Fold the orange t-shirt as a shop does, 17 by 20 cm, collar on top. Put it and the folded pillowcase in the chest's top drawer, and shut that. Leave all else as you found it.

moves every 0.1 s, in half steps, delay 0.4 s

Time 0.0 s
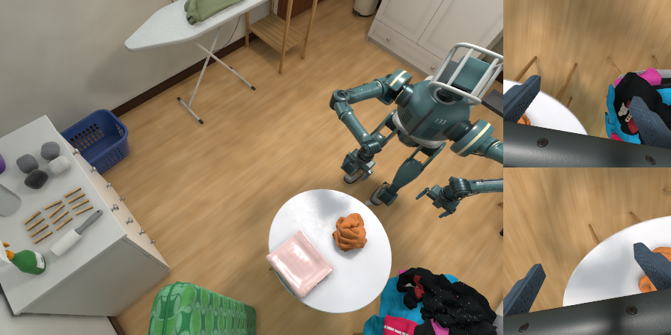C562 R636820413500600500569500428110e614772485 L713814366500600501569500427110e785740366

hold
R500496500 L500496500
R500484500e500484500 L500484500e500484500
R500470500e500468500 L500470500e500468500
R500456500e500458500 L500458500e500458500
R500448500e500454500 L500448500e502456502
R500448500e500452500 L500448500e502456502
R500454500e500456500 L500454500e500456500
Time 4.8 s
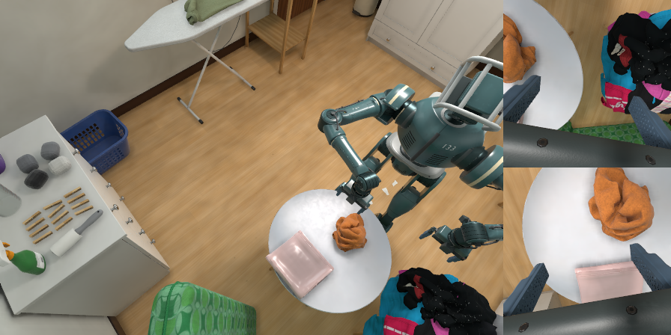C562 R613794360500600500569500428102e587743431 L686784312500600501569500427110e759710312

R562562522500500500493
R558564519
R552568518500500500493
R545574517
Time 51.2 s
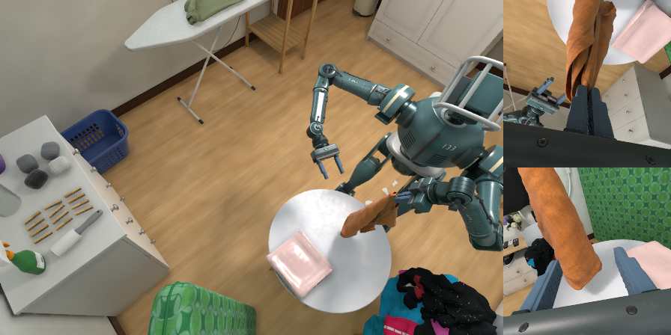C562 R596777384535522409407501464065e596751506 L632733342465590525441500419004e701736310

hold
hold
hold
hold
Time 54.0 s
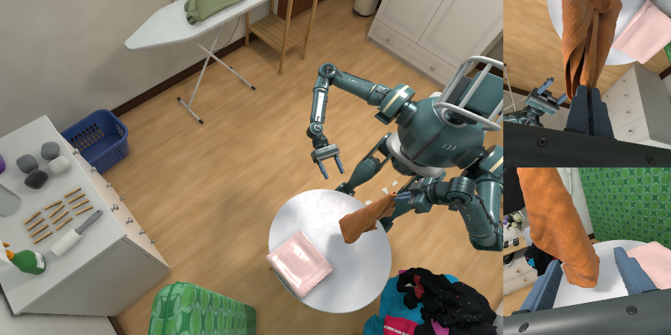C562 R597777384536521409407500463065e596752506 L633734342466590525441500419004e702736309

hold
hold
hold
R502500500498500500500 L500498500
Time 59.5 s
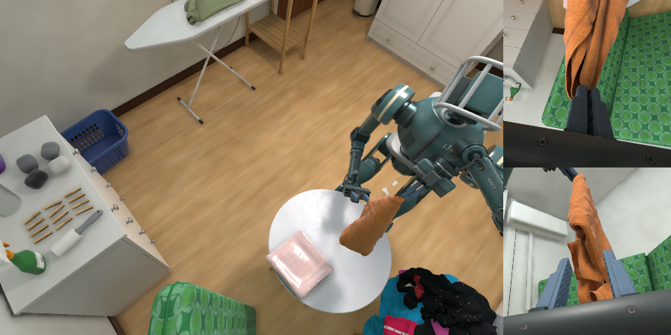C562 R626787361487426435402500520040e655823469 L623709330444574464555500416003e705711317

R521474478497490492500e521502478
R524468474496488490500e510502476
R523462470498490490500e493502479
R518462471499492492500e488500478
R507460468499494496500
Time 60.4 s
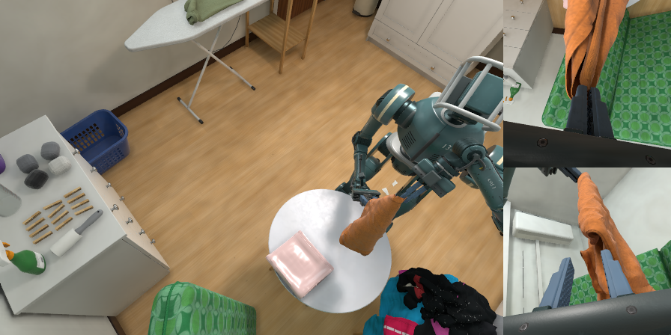C562 R632777353487425435401509510035e656824463 L623709331444574464555500416003e705711317

hold
hold
hold
hold
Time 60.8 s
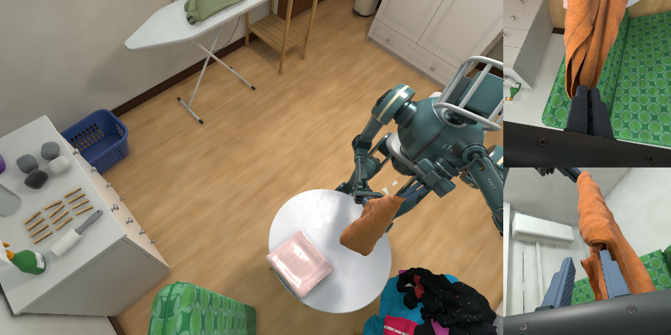C562 R631771347487425435401509509032e655824456 L623709330444574464555500416003e705711317

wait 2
R498500500 L500500500500498500500
R496498499 L500500500500494500500e505488505
R493496497500498498500 L500500500500492500500e509482507
R493494497 L502498500500492500500e507482507
R491494495500498498500 L502498500500492500500e501488508
R491494495500498498500 L500500500500492500500
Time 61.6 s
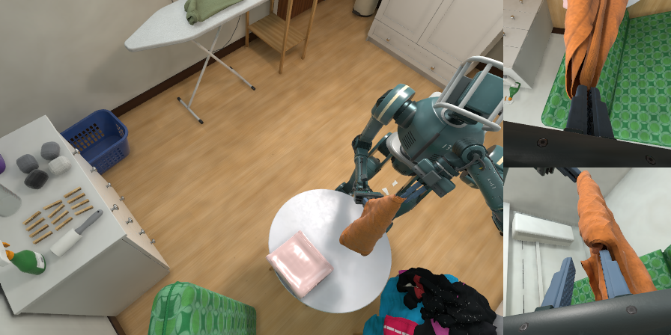C562 R630771347487425435401509509032e655824456 L623709330444574463555500417003e705711317

R491494493500498498500 L500500500500492500500
R493492493500498498500 L500500500500492500500
R494488489
R495484485
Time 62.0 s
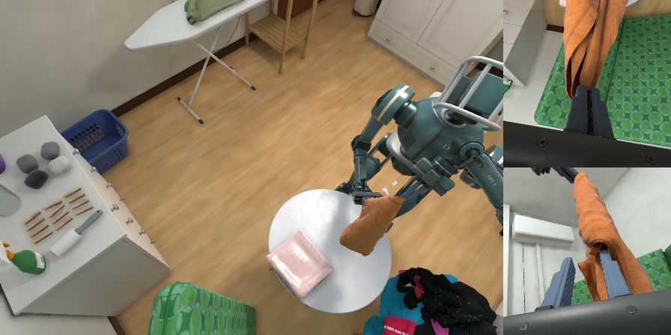C562 R629769347487425435401511508032e653824455 L623709330447574460560500420003e706708318

R495482483
R495482485500498498500
R495482485
R495482485
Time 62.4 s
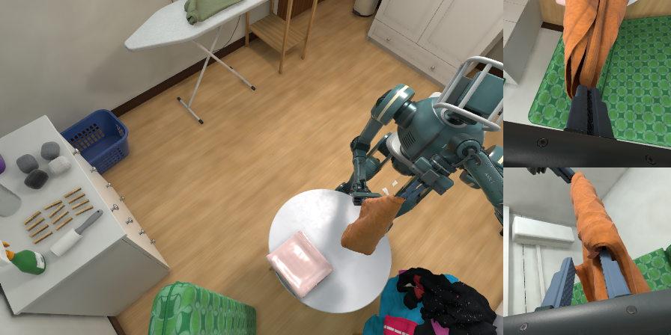C562 R627767345487425435401512507032e652823453 L623709330448575458564500423003e705707319

R496486487
R496492490
R499496494
hold
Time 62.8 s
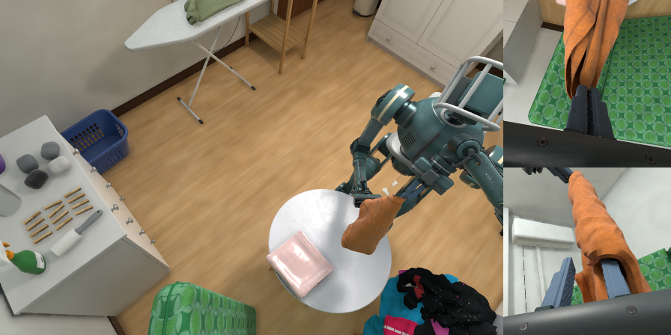C562 R626763341487425435401513506032e651823449 L623709331448574458564500423003e705707319

hold
hold
hold
hold
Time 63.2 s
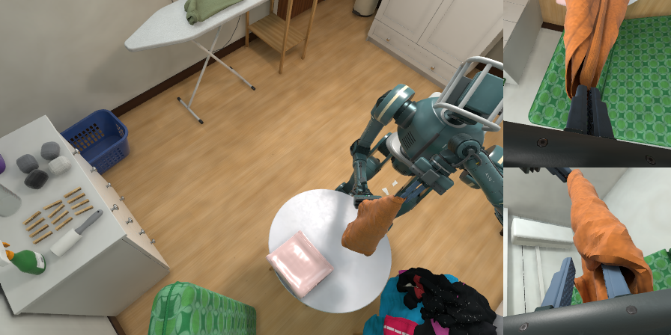C562 R626762339487425435401513506032e650822446 L623709330448574458564500423003e705707319

R500500502
hold
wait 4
R499500496500500500496
R499500492500500500468
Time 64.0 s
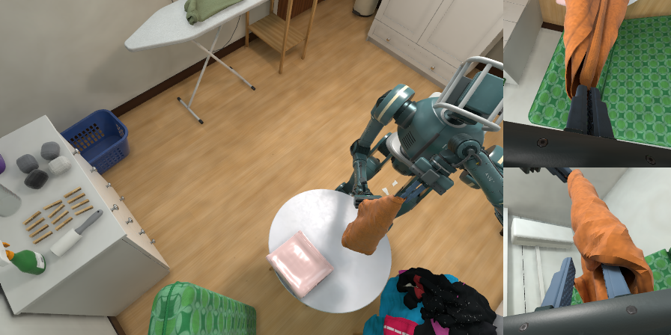C562 R626762339487425435401513506032e650822446 L623709330448575458564500423003e705707319

R501500492
R501498494
R499498496
hold
hold
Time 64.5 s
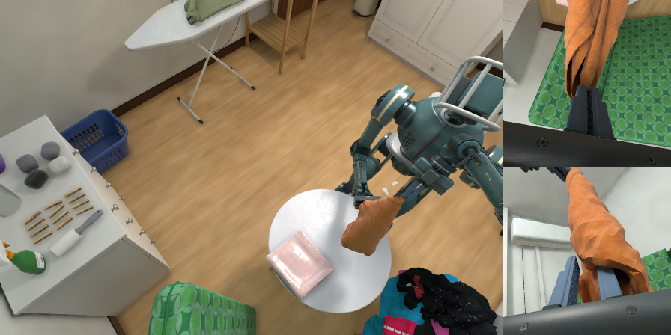C562 R626762338487425435401513506017e650822446 L623709330448575458564500423003e705707319

hold
hold
hold
hold
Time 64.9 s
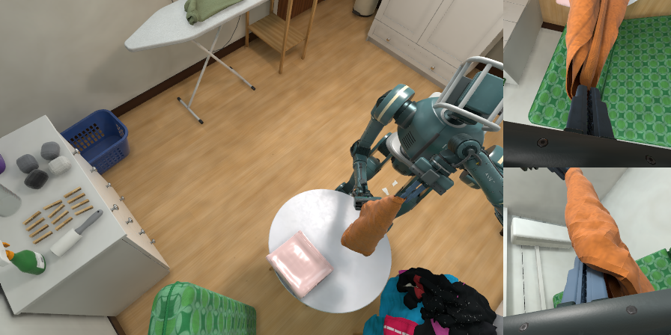C562 R626762338487425435401512506002e650822445 L623709330448575458564500423003e705707319

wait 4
R501498504501494496500 L502500498500504500500
R499496508504486489500 L503502495500510500500
R498494514505480483500e489500522 L505504495500516498500
R497492517507474479500e490502526 L507504493500520498500
R497490519509472478500e484502529 L509506492500522498500
R497490519509472478500e471500531 L509508492502524498500
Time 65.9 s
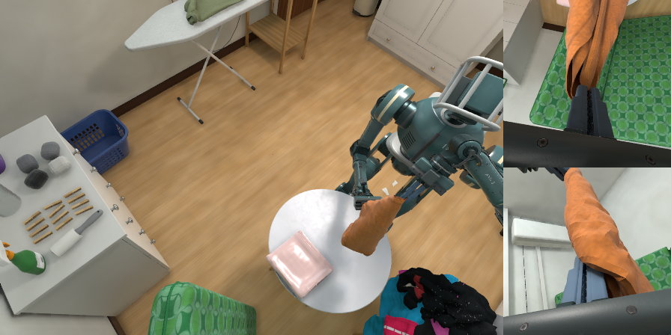C562 R626761338487426434401515503002e650822445 L623709330448575459562500421003e705707319

R495490519506472477500 L507506493502522498500
R497490519506472477500 L507506493500522500500
R497490521509472478500 L509506492500522500500
R499490520509472478500 L509506494500524498500
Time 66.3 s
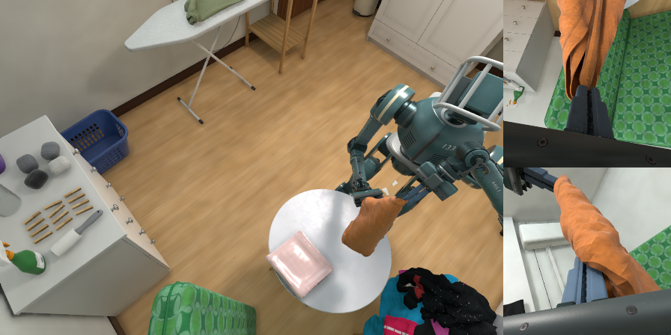C562 R625760342489431428405529486002e647822450 L625710329443575467549499413003e709710315

R497490521506472477500 L509506492502522498500
R497490519506472477500 L509506492502522498500
R497490519509472478500 L509506492500522498500
R497488519509472478500 L507506495500522498500
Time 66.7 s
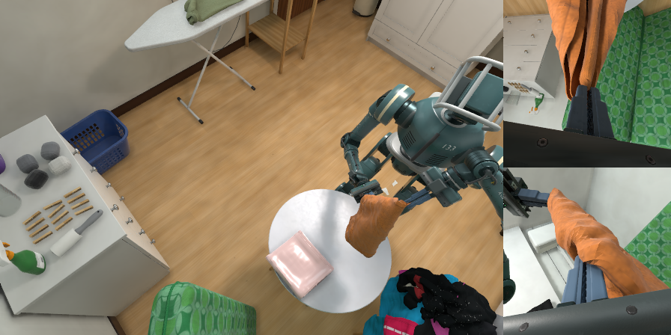C562 R625758346494437422416545470002e638821457 L627711327439576477534500406003e713714311

R495488517510476474500 L508508497500518498500
R490490514512480472500 L508510499500516498500
R488490512514480471500 L508508501500514498500
R488490512514480473500 L506510501502514498500
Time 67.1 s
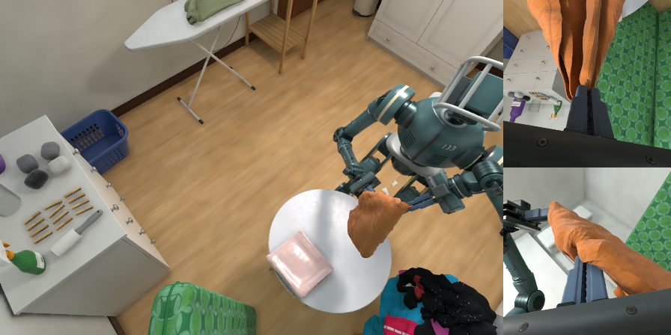C562 R624756350500442418433560457002e629818464 L629712326437576488518499402003e715718309

R488490512516482473500 L506510501500514498500
R490490512516482471500 L506510501500512498500
R490490512514482471500 L508510501500512498500
R488490512514482471500 L506510501500514498500
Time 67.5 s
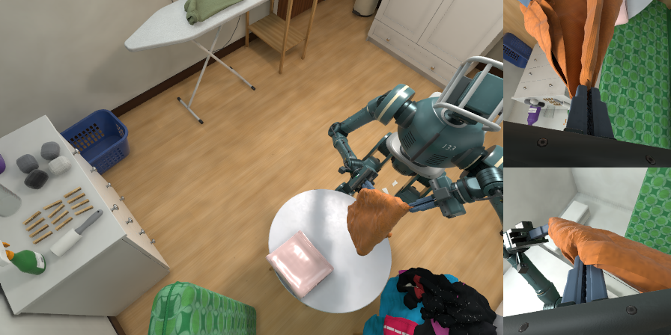C562 R622753353503449414454576454002e622814468 L630714326437577495507499400003e717721307

R490492512516482471500 L506510501500514498500
R490490514516480473500 L508510501500514498500
R490490514514480473500e463464522 L508510501500514498500
R490490512514482473500e469468519 L506510501502512498500
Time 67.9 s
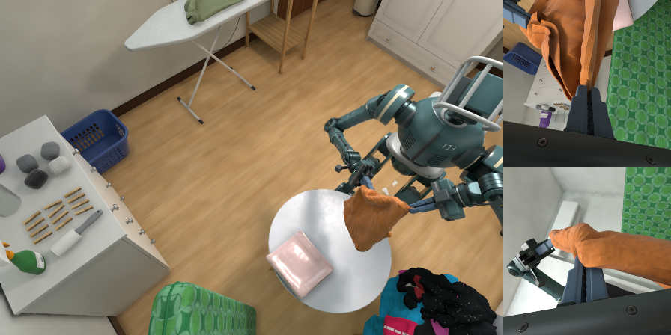C562 R620751356505458409477588458002e616810472 L632716326438578501497499400003e718723306

R495494507509490482500e482480511
L502502500500502498500
hold
hold
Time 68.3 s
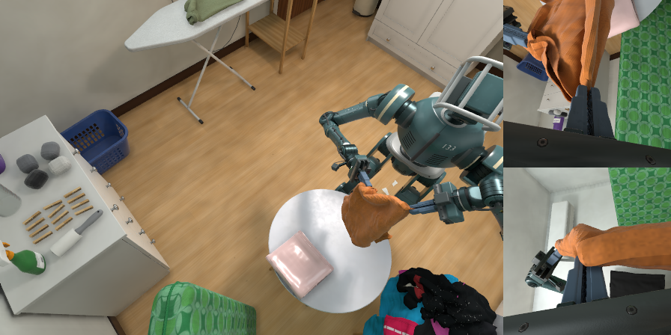C562 R617749359511466406501594466002e608803477 L633719326439579507487499401003e719726305

hold
R495496505504492489500 L502504502500506500500
R491492510511484478500 L506508501500512500500
R492490513514480473500 L506510501500514498500
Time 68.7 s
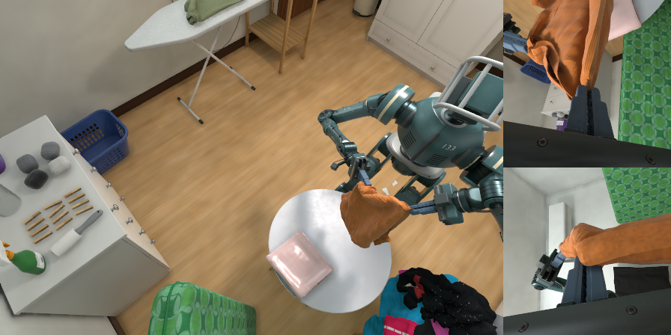C562 R617749359512469406507595469002e606800478 L634719326440580509485499401003e719726305

R494490513514480473500 L506510501500514498500
R497490509512482476500 L506508501502512498500
R491492510511486480500e451366532 L506506499502508498500
R489494510509490482500e466380526 L506506499500508500500
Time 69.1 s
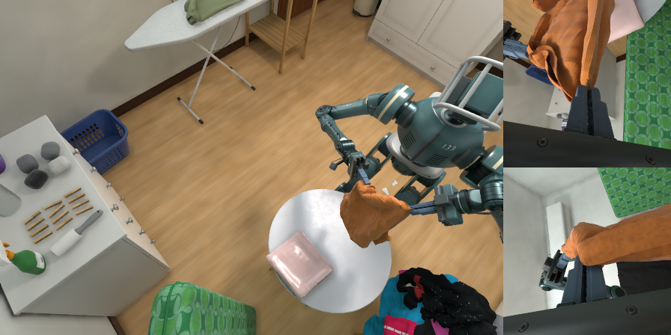C562 R616748360516472405518595475002e602795481 L634720326441580512480499402003e720727305

R490494512511488480500 L504508501500510500500
R493492509516488475500 L506510501500510498500
R491492508520488472500 L506512501500512498500
R490492504522490472500 L507514503498512498500e504506497
